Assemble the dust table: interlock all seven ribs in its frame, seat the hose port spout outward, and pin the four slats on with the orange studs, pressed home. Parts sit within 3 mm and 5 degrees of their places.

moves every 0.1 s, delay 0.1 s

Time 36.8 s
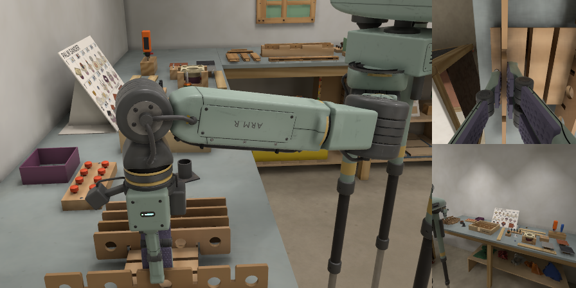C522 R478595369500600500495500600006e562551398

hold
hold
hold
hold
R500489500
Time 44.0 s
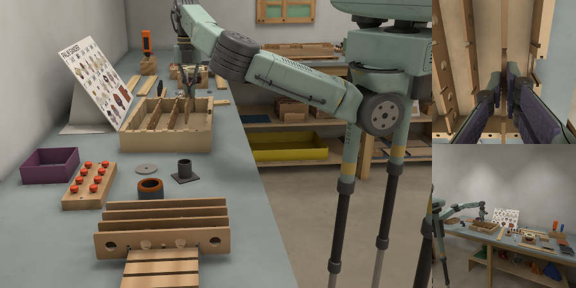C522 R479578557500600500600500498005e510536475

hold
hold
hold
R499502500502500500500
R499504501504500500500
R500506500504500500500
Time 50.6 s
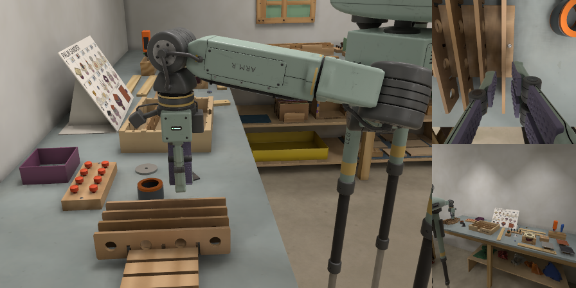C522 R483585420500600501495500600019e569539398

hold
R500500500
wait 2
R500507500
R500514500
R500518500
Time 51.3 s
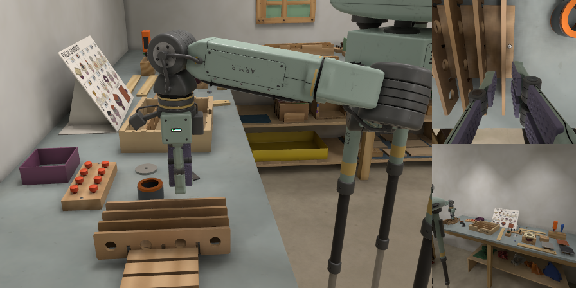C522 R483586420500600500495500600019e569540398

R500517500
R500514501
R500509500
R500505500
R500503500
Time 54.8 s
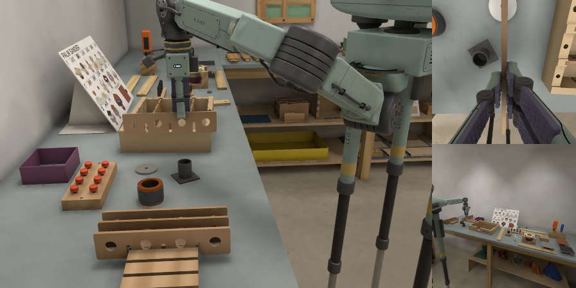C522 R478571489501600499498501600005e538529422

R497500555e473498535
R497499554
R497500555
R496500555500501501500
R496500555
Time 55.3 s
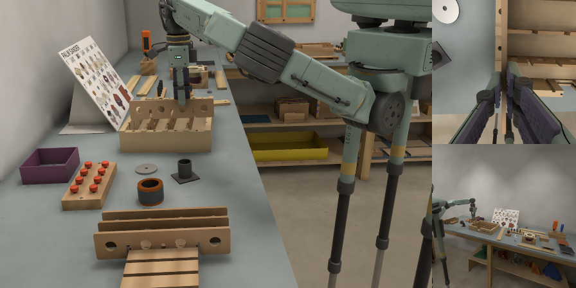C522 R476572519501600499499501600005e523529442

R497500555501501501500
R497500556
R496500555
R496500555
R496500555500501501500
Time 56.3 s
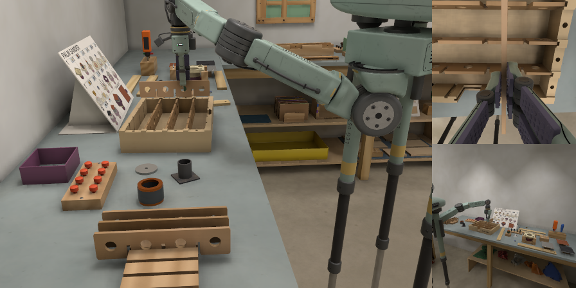C522 R473572577501600500502500600005e514532497

R498510519
R499509507
R499507502
R499504500
R500502499
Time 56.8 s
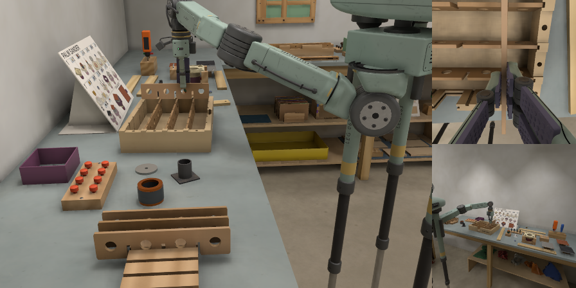C522 R472577584500600500502500600005e515536507

R500501499
hold
hold
R500502500
R500504500500500502500
R501506500500500503500
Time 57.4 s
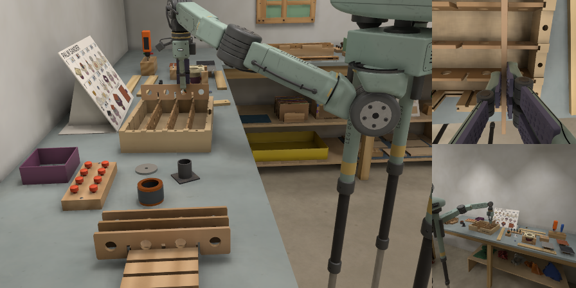C522 R472577584500600500502500600005e515536507

R501506500500500503500
R502505500
R503503500
R502502500
R501502500500500499500
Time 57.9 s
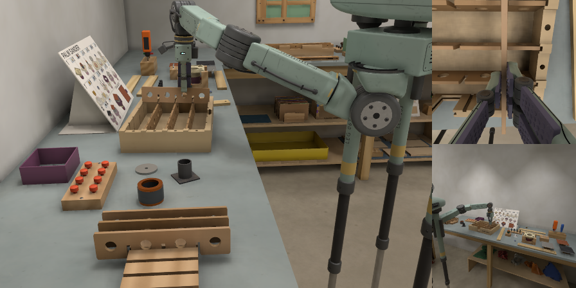C522 R473580584496600500502500600005e514536504

R500504500500500497500
R499505500
R499506500500501498500
R499505500500500498500
hold
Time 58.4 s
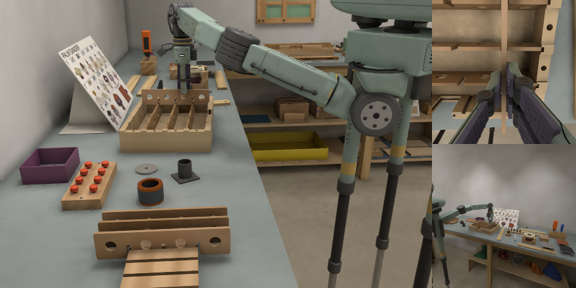C522 R472582584499600500502500600005e514537505

hold
hold
R500504500
R500509500
R500515500
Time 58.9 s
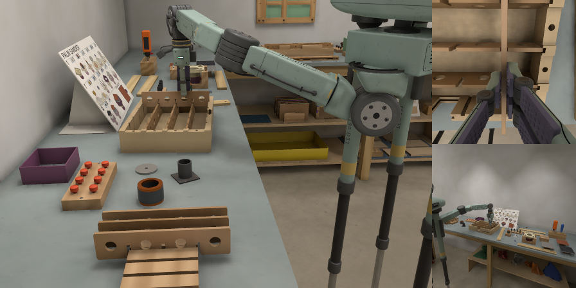C522 R472584584500600500502500600005e513538505

R500519500
R500519500
R500516500
R500511500
R500508500
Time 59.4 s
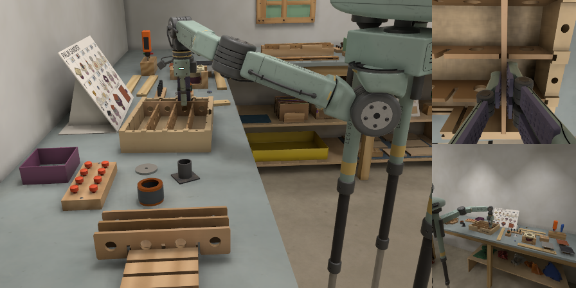C522 R472593584500600500502500600005e512542503

hold
hold
R500502500499500500510
hold
hold
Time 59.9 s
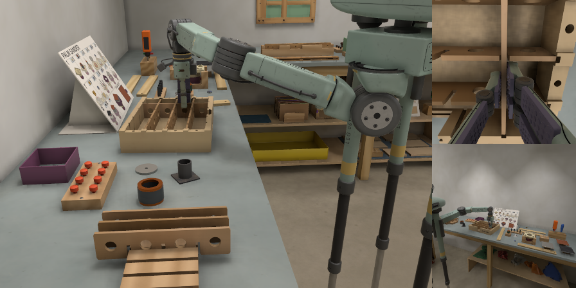C522 R472594584500600500502500600009e511543503

hold
hold
hold
R500489500
R500478498
R501469486501500500503
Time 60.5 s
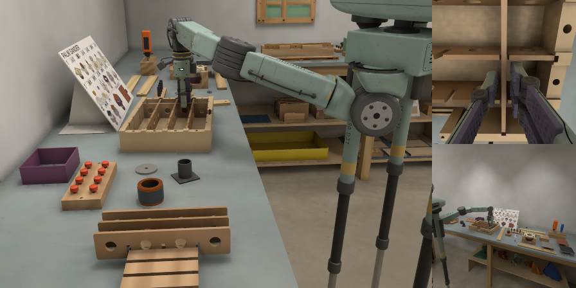C522 R472592584500600500502500600016e512542504

R502468471
R502477457
R503488449
R503497446499499499500
R504500444
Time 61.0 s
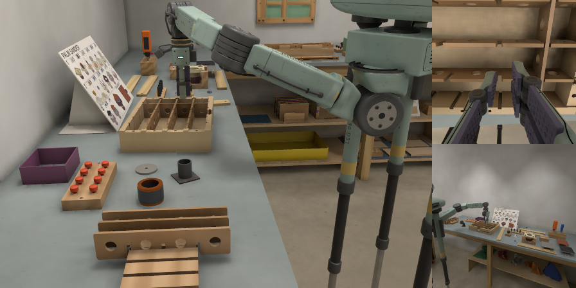C522 R473580565499600501502499600019e512534486

R504500444
R503500444500499499500
R503500445
R503501444
R504501444e516503453
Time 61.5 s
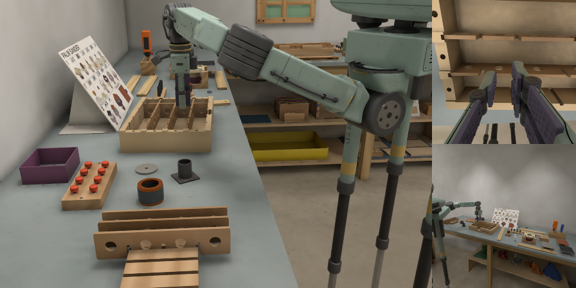C522 R475580538500600500500500600019e516531458

R503501446e517505456
R503501444499499500500e520504457
R503500445
R503500445500499499500
R503501445500499499500
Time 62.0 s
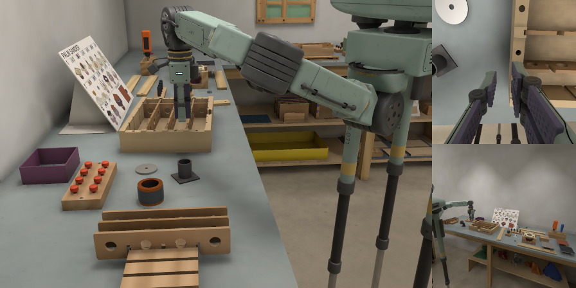C522 R477580506500600500499500600019e526533434

R504501445
R504500445
R503500445
R503500444499499500500
R503501445
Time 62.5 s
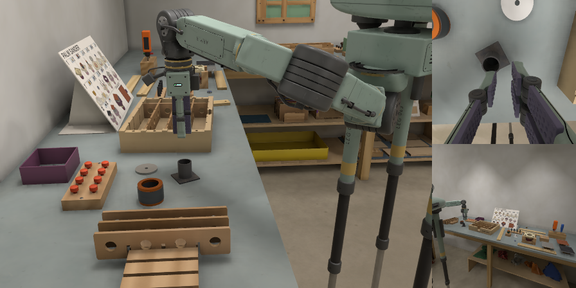C522 R479581476500600500498500600019e541536415

R503500445
R503500445500499499500
R504500445
R504501445
R503501445499499500500e522510486
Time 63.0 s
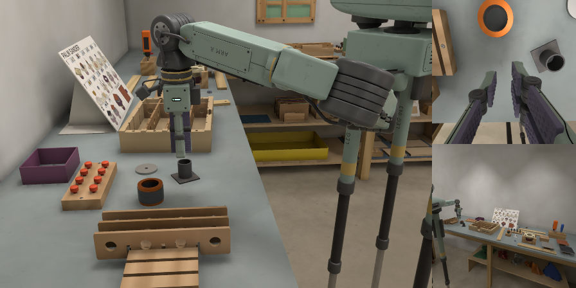C522 R481581447501600501497499600019e556539404

R503501446
R503501446
R503503449
R503505456
R502506468499499500500e511498497
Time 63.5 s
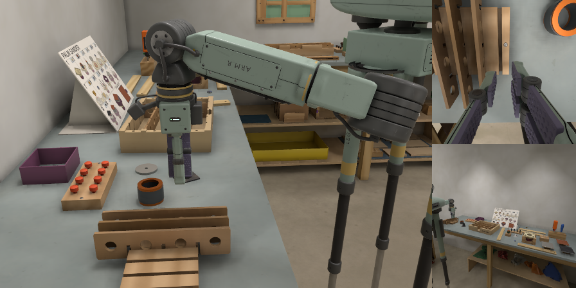C522 R483582419501600501496500600019e566544398

R501507480e509491500
R500507491e506492501
R500506498
R500504500
R500502500
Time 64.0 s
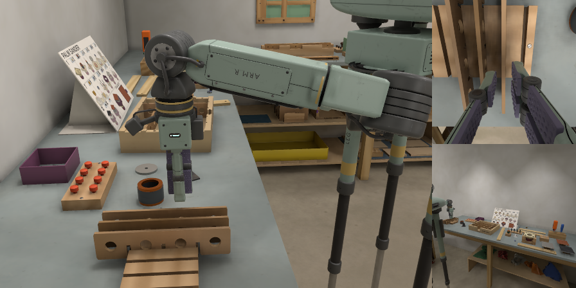C522 R483585411501600500495500600019e570542397

hold
hold
hold
R500507500
R500514500
R499518500
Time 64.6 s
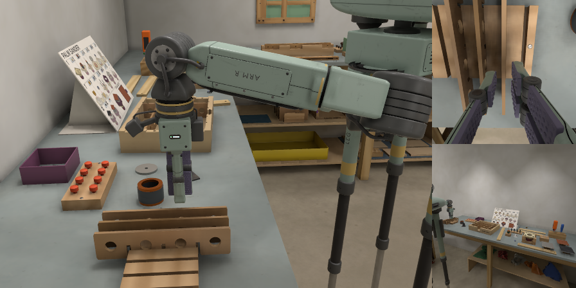C522 R483586411501600500495500600019e570543397

R499518500
R500514500
R500509500
R500505500
R500503500
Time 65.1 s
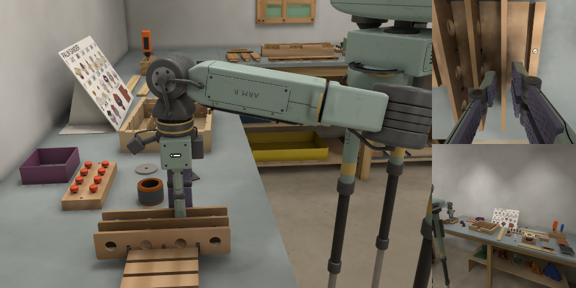C522 R483594411501600500495500600019e570546396

hold
hold
R500500500500500500481
hold
hold
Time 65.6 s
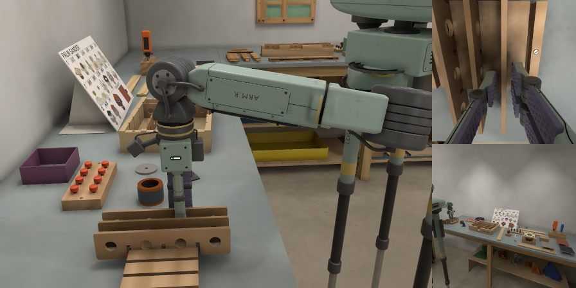C522 R483595411501600500495500600017e571547396

hold
hold
hold
hold
hold
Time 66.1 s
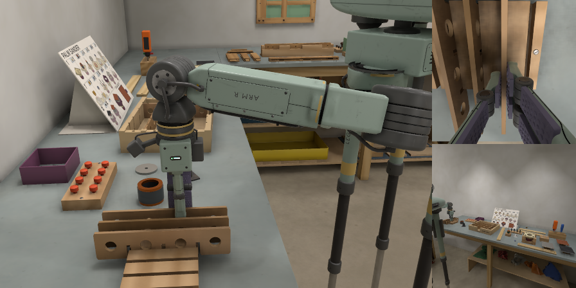C522 R483595411501600500495500600006e571547396

hold
hold
R500489500
R500476500
R500460501
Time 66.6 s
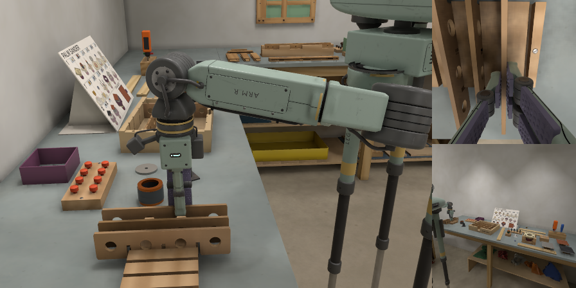C522 R483592411501600500495500600005e570546396

R500451504
R499457521
R497470539500501500500
R496484551
R496493554
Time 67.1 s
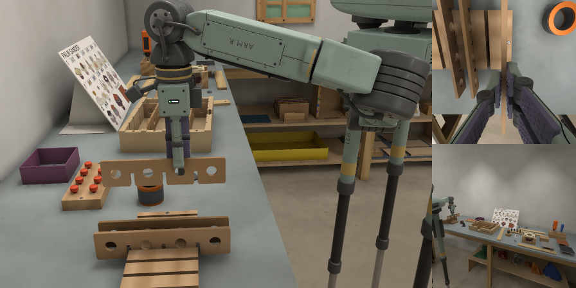C522 R482572422500600499496501600005e567536401

R496498557501501500500
R496499555
R496500556
R496500555
R496500555501501500500
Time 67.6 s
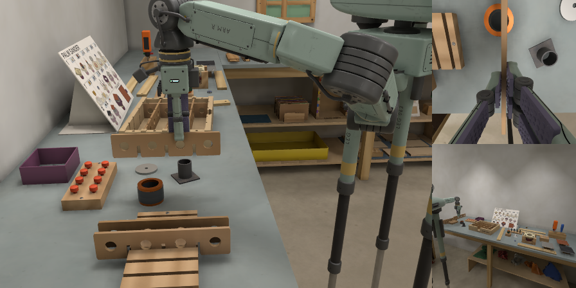C522 R480571452501600500497501600005e557531407

R496500556e472497519
R496500557e466508519
R496500555500501500500e466508522
R496500556e469501527
R496500555
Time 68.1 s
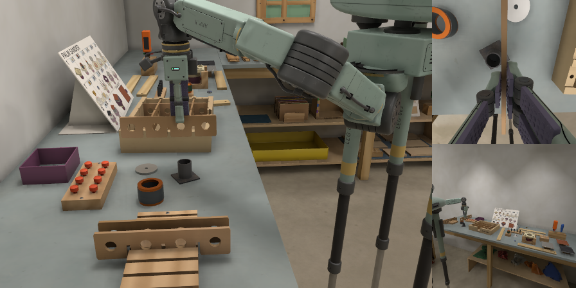C522 R478571482501600500498500600005e541531418

R496500555
R496500556501501501500e471503534
R496499555e469510536
R496500556e472507539
R496500555500501500500
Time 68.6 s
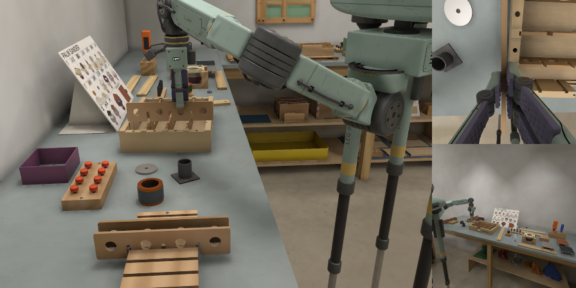C522 R476571512501600500499500600005e525531437

R496500556
R496500556
R496500554501501501500
R496500554
R496501554
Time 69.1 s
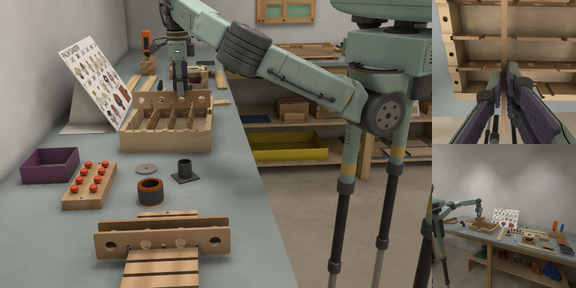C522 R474571542501600500501500600005e515530462

R496504551500501500500
R496506546
R497509533
R498511518
R499509507
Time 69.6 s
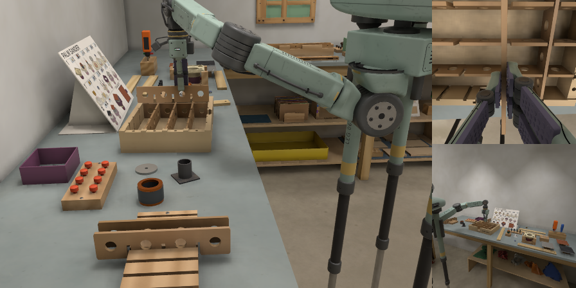C522 R472574565501600499502501600005e512533486

R499507502
R499505500
hold
R500501499
hold
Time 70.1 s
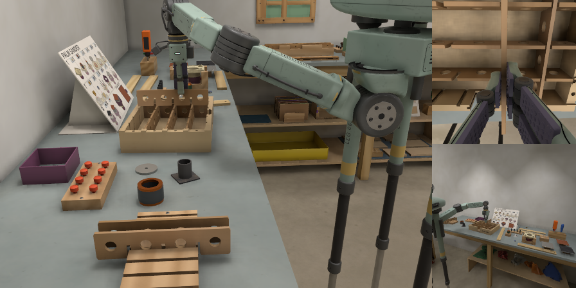C522 R472577566501600500502500600005e512535487

hold
hold
R500502501500500502500
R500504500500500503500
R500506500500500503500
R501507500500500502500
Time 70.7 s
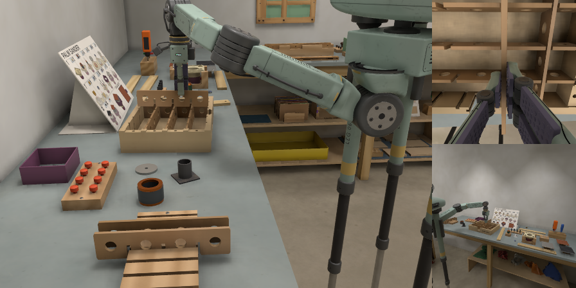C522 R472578566498600500502500600005e511534486

R502505500500500502500
R503503499
R501501499500500499500
R500502500500500498500
R500504501500500497500
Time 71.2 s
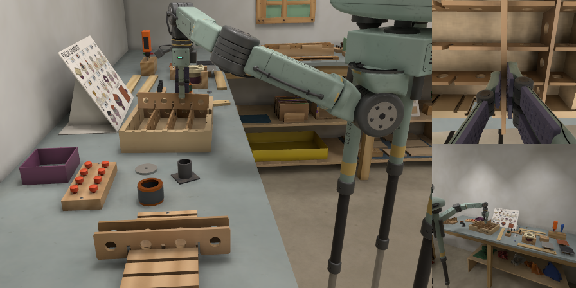C522 R472581566497600500502500600005e511535484

R500505501
R500505500500500498500
R500504500
hold
R500501500500500499500
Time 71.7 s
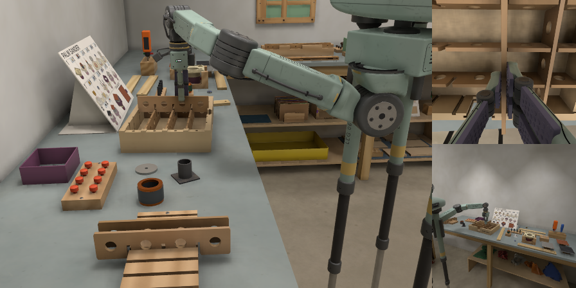C522 R472583566500600500502500600005e511536485

hold
hold
R500503500
R500508500
R500515500
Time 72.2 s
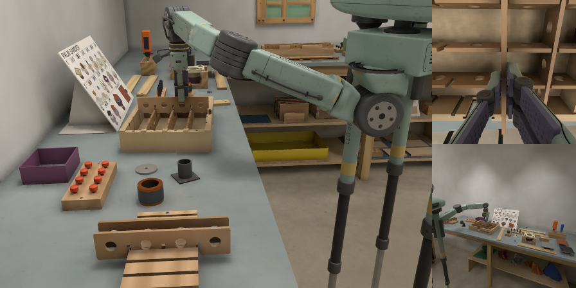C522 R472584566500600500502500600005e510537485

R500520500
R500520500
R500516500
R500511500
R500507500
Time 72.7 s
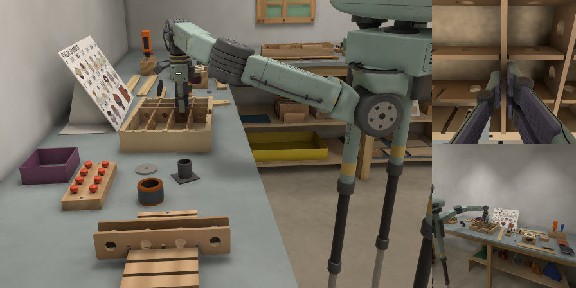C522 R472593566500600500502500600005e509541484

R500503500
hold
hold
R500500500
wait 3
R500500500500500500510
hold
hold
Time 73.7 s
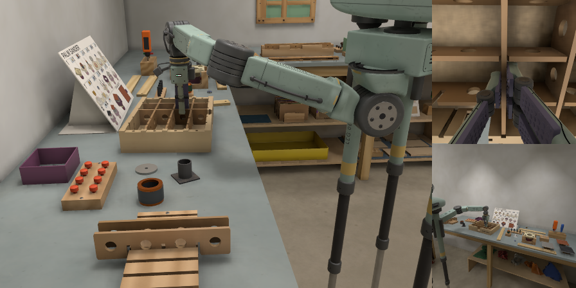C522 R472594566501600500502500600005e509541484

hold
hold
hold
hold
hold
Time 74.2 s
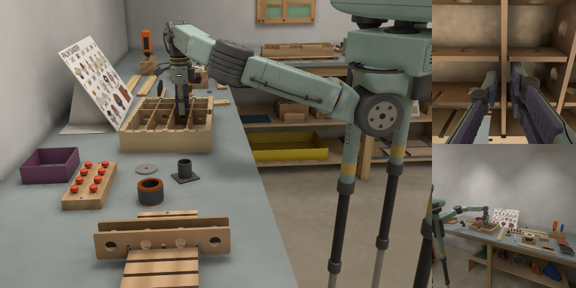C522 R472594566501600500502500600016e509541484

hold
hold
R499500500
hold
hold
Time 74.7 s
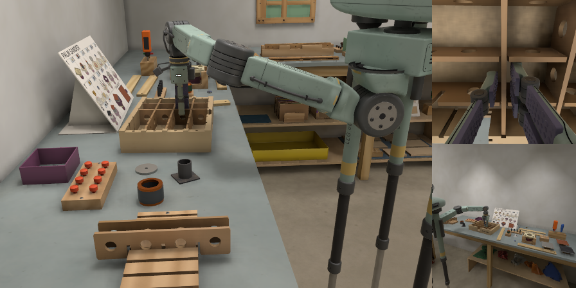C522 R471594566501600500502500600016e509541484

hold
R500490500
R501479498500500500503
R502471486
R502470470
R502477456
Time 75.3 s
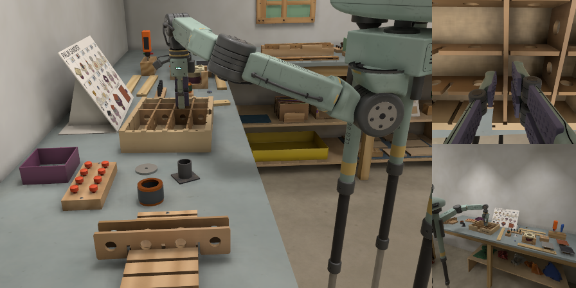C522 R472588565501600500502500600019e510538483

R504488448
R504496444500499500500
R504500444
R504501444
R504501445499499499500
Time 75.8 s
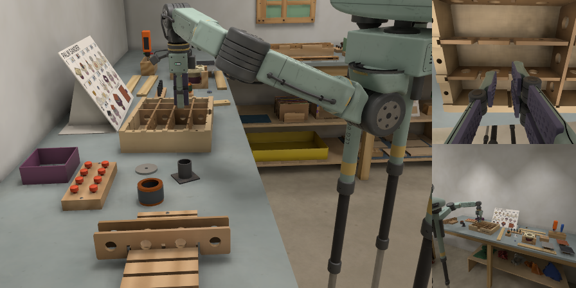C522 R474580537500600501501499600019e515533457

R504501444
R504500443
R504500443
R504500446500499499500
R503501446e524508463
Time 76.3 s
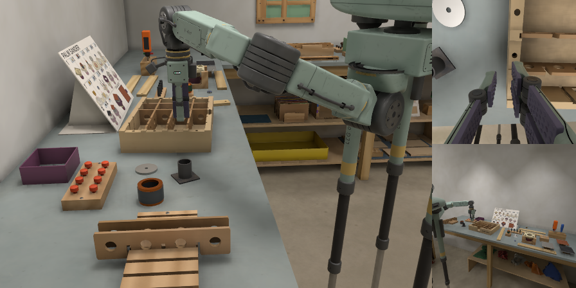C522 R476580507500600500500500600019e526533433

R503501444e526509465
R504501444e528508467
R504500445499499500500e528507471
R504500445
R504500444
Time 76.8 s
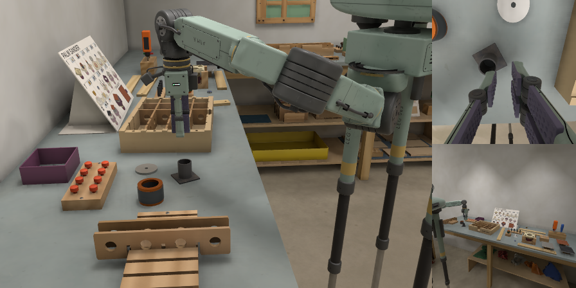C522 R478580478500600500499500600019e540537415

R504500444500499500500
R504500444
R503501444
R503501445
R504501444499499500500
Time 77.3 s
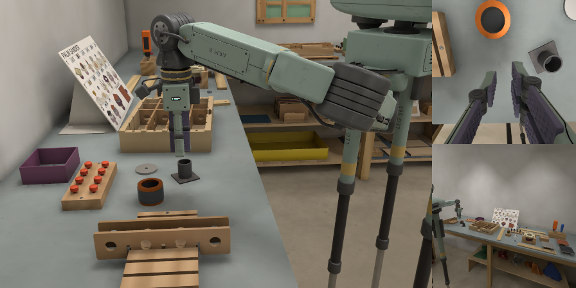C522 R480581448500600501497499600019e556541403

R504500444
R504501446e521499492
R504501446500499500500e520493495
R504502448e517495496
R503504454
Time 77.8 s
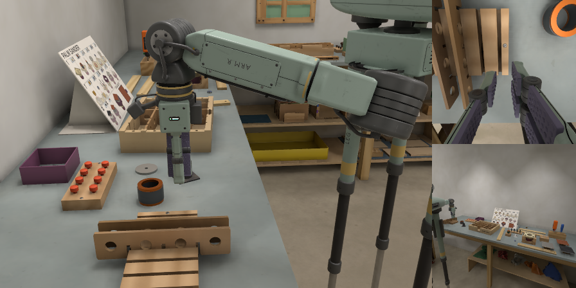C522 R482581419500600501496499600019e568542398

R502507468499500500500
R501508479
R500507491
R500506497
R500504500
